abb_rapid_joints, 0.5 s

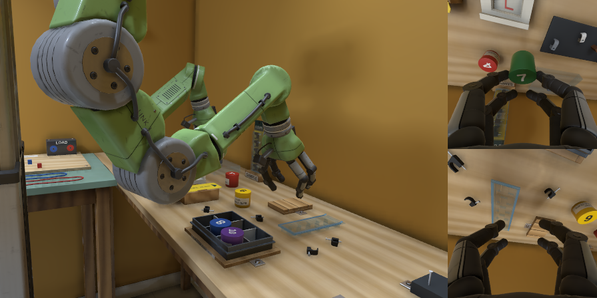R joints -19 -22 45 97 141 116 52, 485 -62 103, 41 14 -90, -31 95 0, 56, tips 19 -36 146, 18 36 146, -18 35 146, -18 -35 146. L joints 23 -16 48 91 139 126 35, 492 359 120, 36 9 -93, -20 98 2, 40, tips 18 28 147, 18 -28 147, -18 -16 144, -18 15 144. Torso joints 719. Base. Camera -37 -668 333, 48 86 -19, 88 -48 4
T_ROB_R: MoveAbsJ [-18.6,-22.2,45.1,97.3,141.2,116.1,51.9], vmax, fine, tool0;
T_ROB_R: g_MoveTo 55.6;
T_ROB_R: Set_thumb [18.6,-36.0,146.3];
T_ROB_R: Set_index [18.4,35.6,146.3];
T_ROB_R: Set_middle [-18.4,35.3,146.5];
T_ROB_R: Set_ring [-18.4,-35.2,146.0];
T_ROB_L: MoveAbsJ [23.2,-16.0,47.5,91.1,138.6,126.4,34.7], vmax, fine, tool0;
T_ROB_L: g_MoveTo 40.5;
T_ROB_L: Set_thumb [18.4,28.3,146.8];
T_ROB_L: Set_index [18.4,-28.2,146.8];
T_ROB_L: Set_middle [-18.4,-16.0,143.9];
T_ROB_L: Set_ring [-18.4,14.6,143.9];
Set_torso [719.4];
Set_base [0.0,0.0,0.0];

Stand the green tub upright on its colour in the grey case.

T_ROB_R: MoveAbsJ [-18.7,-22.2,44.6,97.4,141.6,115.2,52.3], vmax, fine, tool0;
T_ROB_R: g_MoveTo 56.2;
T_ROB_R: Set_index [18.4,36.1,146.8];
T_ROB_R: Set_middle [-18.4,35.6,146.5];
T_ROB_R: Set_ring [-18.4,-34.8,146.0];
T_ROB_L: MoveAbsJ [10.1,-29.5,48.9,104.3,141.0,128.9,30.8], vmax, fine, tool0;
T_ROB_L: g_MoveTo 25.7;
T_ROB_L: Set_thumb [18.4,19.8,144.8];
T_ROB_L: Set_index [18.4,-14.7,143.8];
T_ROB_L: Set_middle [-18.4,-14.6,144.0];
T_ROB_L: Set_ring [-18.4,13.8,144.0];
Set_base [0.2,0.0,0.0];
